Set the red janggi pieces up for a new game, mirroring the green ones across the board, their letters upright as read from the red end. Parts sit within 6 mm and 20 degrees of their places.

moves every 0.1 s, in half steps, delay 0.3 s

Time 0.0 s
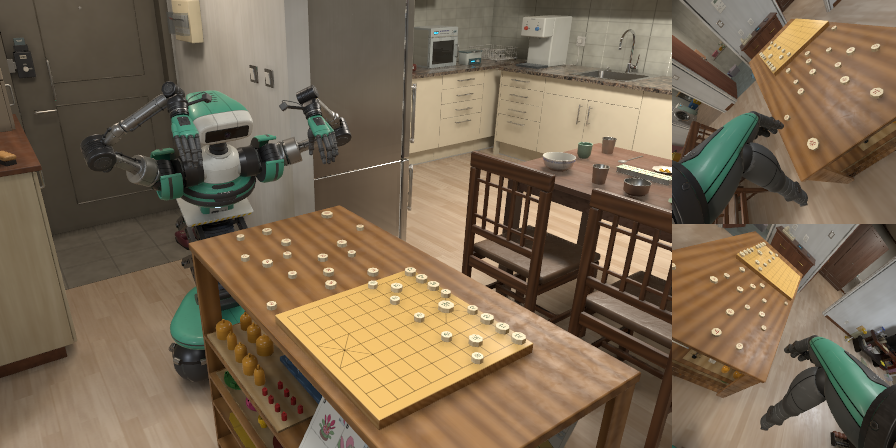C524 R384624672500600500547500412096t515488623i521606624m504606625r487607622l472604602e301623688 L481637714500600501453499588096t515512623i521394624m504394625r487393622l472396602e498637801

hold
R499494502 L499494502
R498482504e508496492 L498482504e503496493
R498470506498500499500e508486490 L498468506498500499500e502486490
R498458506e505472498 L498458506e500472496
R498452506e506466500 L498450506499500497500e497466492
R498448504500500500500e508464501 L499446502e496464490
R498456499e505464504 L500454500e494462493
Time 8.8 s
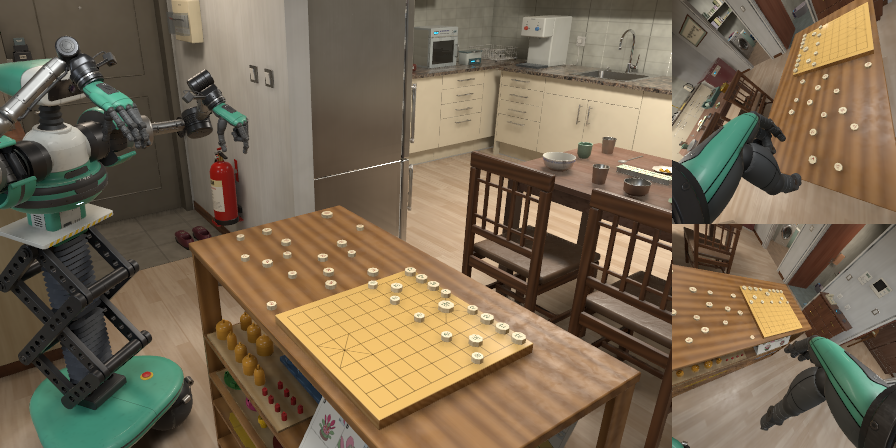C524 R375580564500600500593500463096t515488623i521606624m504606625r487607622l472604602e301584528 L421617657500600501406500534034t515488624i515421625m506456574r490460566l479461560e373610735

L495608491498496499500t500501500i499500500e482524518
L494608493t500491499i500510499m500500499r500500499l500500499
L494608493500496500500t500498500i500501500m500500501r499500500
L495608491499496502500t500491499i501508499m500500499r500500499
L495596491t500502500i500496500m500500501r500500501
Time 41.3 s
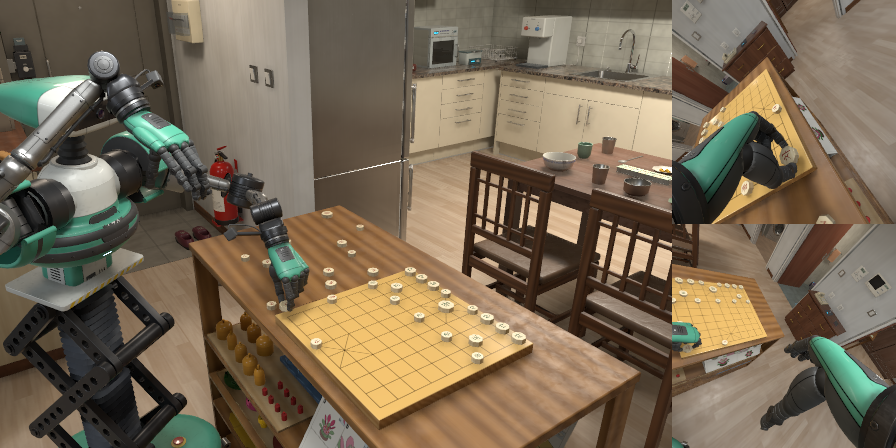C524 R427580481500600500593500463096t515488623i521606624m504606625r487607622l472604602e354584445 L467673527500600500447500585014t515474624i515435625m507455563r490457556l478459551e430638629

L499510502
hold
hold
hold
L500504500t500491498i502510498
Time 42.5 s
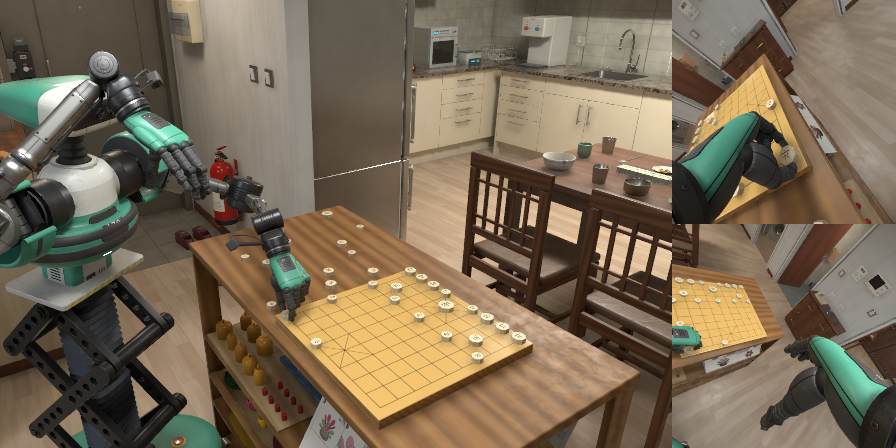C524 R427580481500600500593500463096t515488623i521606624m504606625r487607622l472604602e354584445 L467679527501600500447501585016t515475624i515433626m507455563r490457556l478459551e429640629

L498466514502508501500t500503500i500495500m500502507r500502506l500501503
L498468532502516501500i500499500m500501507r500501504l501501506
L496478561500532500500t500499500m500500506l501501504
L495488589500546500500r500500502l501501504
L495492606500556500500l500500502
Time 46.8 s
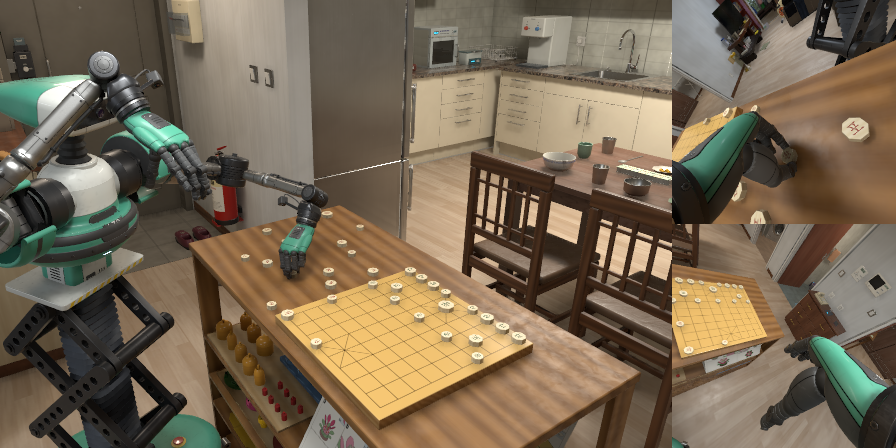C524 R427580481500600500593500463096t515488623i521606624m504606625r487607622l472604602e354584445 L466685588500600500552500585011t515473625i516437626m507457574r490460566l478461559e416631658

L514468476500480500500t501486497i502512497m500500497r500500497
L527470455500462500500t501487497m500500497r500500497l500500498
L541470437498444499500i502513496m500500497r500500497l500500498
L549464425498434499500
L551460419498430499500m500500497r500500497l500499498
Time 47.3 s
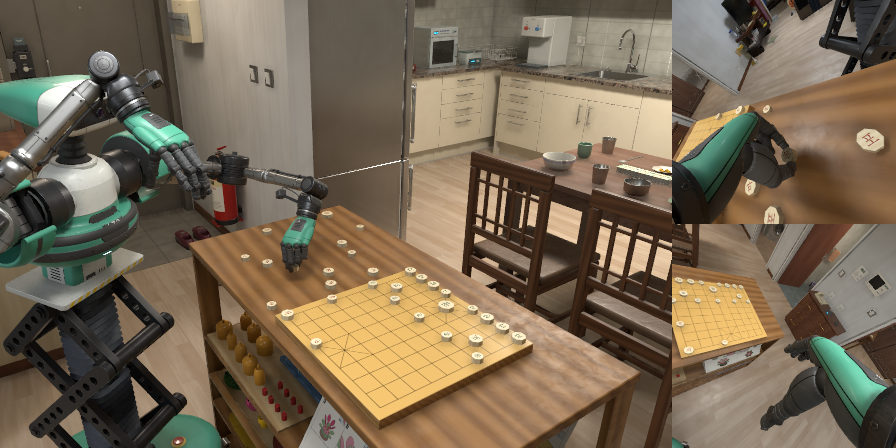C524 R427580481500600500593500463096t515488623i521606624m504606625r487607622l472604602e354584445 L468678584500600501542500591010t515472624i516438626m507456570r490460562l479461556e417630658

L553472418498428499500e526496468
L554488416499428497500m500500497r500499498l500499498
L554496416499426497500
L554500416499426497500m500499498r499499499l500499498
L556502417499428497500
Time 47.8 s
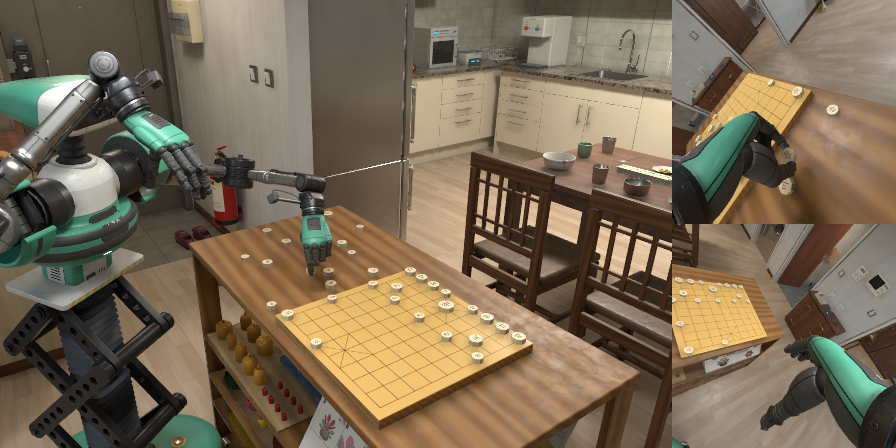C524 R427580481500600500593500463096t515488623i521606624m504606625r487607622l472604602e354584445 L482670564499600501480499598010t515472624i516438625m507456566r491460558l479460553e423630651

L554504416499428497500
L554506416499426497500m500500499r500499499
L553506418499428497500
L547508429499438497500
L539508443501448498500r500498499
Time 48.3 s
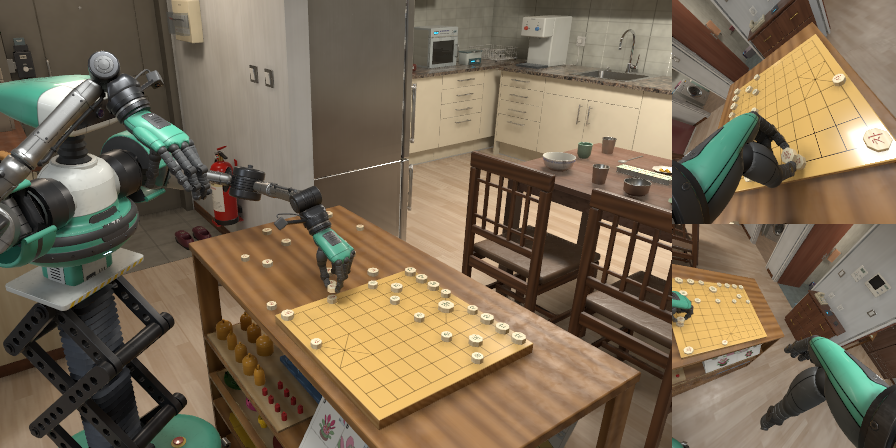C524 R427580481500600500593500463096t515488623i521606624m504606625r487607622l472604602e354584445 L496671541499600500423499564010t515472624i516438625m507455563r490459557l478459551e432632631

L524504464501466498500
L511502485501484498500
L503502497501494498500
hold
L500500500501500498500
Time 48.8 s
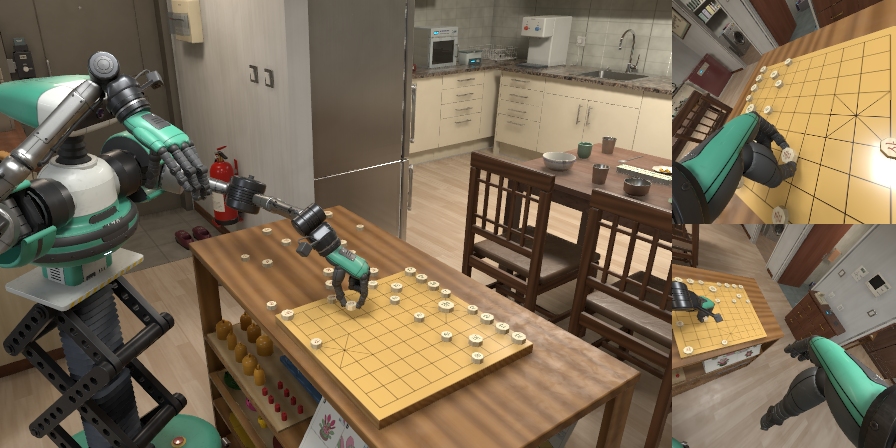C524 R427580480500600500593500463096t515488623i521606624m504606625r487607622l472604602e354584445 L506672525499600500403499523010t515472624i516438625m507455563r490457556l478458551e435631605

hold
hold
hold
L500512500500496500500
L501526498500494500500e500502494
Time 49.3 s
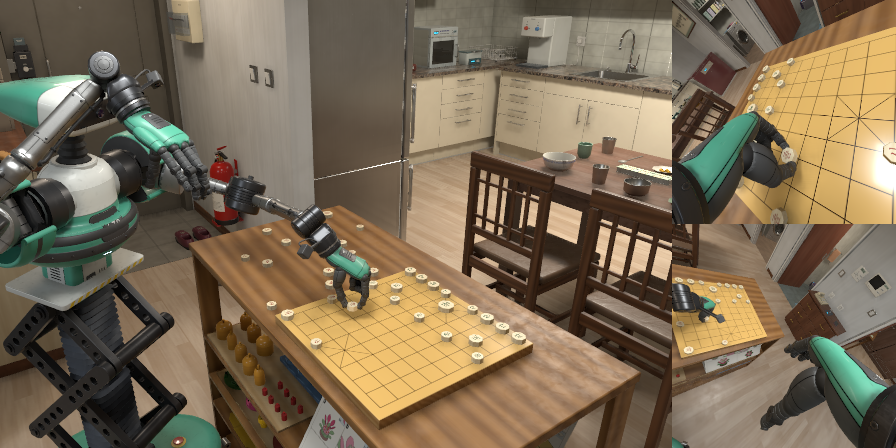C524 R427580481500600500593500463096t515488623i521606624m504606625r487607622l472604602e354584445 L506672525500600500402500522010t515472624i516438625m507455563r490457556l478458551e435631603

L499530497500496500500
L501522498
L500516500t502487497
L500510500
hold
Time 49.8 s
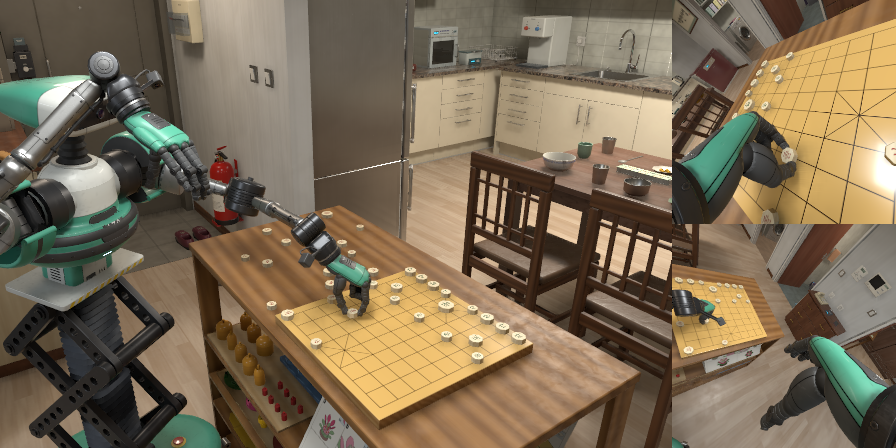C524 R427580481500600500593500463096t515488623i521606624m504606625r487607622l472604602e354584445 L506677525500600500402500519010t515472624i516438625m507455563r490457556l478458551e435632602

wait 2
L500504500t502491498i501509497
Lt500497499i500503499
Lt500501500i500499500
Lt500501500i500499500
L499502502t500502500i500498500
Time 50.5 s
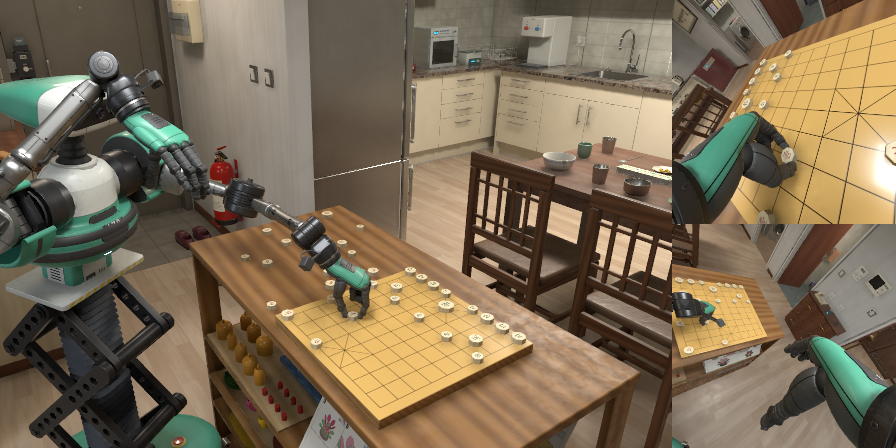C524 R427580481500600500593500463096t515488623i521606624m504606625r487607622l472604602e354584445 L506679525500600500402500519010t515472624i516438625m507455563r490457556l478458551e435633602

L499498502t500503500i500497500
L500486500t500506500i500492500m500500502r500501501l500501501
L499472502t500511500i500486500m500501506r500501502
L490466513500506500500t500507500i500490500r500502506l501502505
L480468528500516500500t500503500i500496500m499500506r500501504l501501504
L461478551500532500500m499500506r500501506
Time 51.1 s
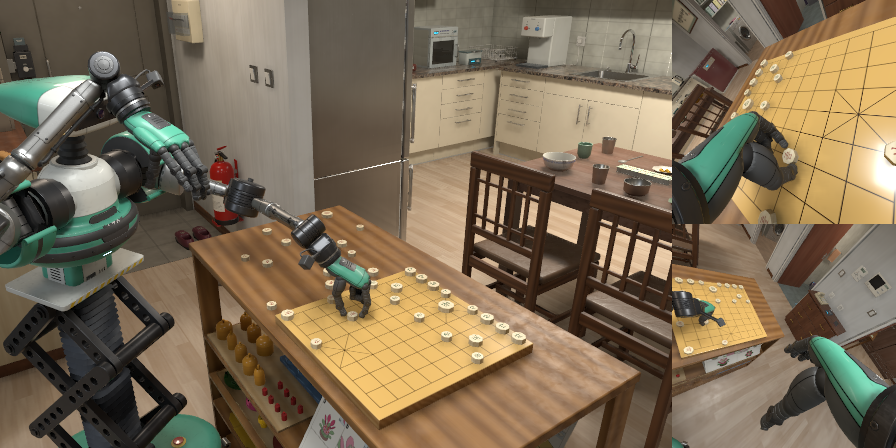C524 R427580481500600500593500463096t515488623i521606624m504606625r487607622l472604602e354584445 L506677525500600500402500519019t515478624i516431625m507455564r490457556l478459551e435632602

L446488573500546500500t500499500r500501505l500500502
L435492588501554503500i499500500m500500503r500502503
L429492594501560503500r500500502l500500502e464490632
L426492595502562501500r500500501l500500502
L426494595501562503500
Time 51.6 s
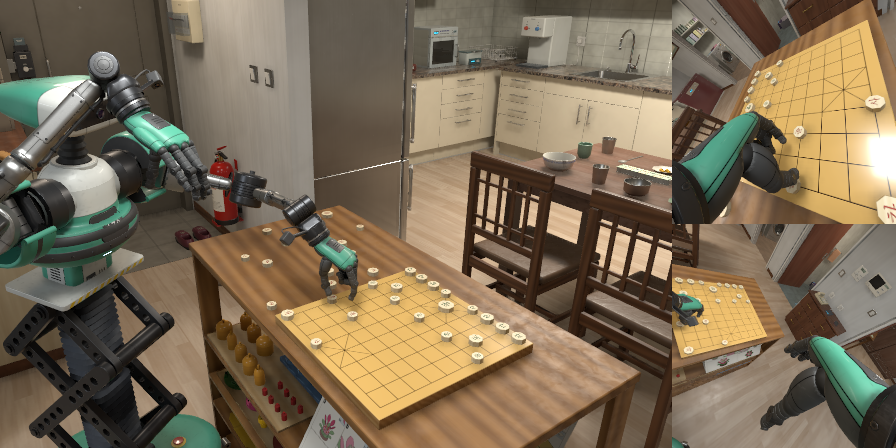C524 R427580481500600500593500463096t515488623i521606624m504606625r487607622l472604602e354584445 L497671538501600500411501545027t515482624i516424625m506456573r490460564l478461556e434633620

L427498593501562503500l500500502
L429500594499562502500
L428516596499562502500l501500501
L428530596501562503500
L429528594500560504500
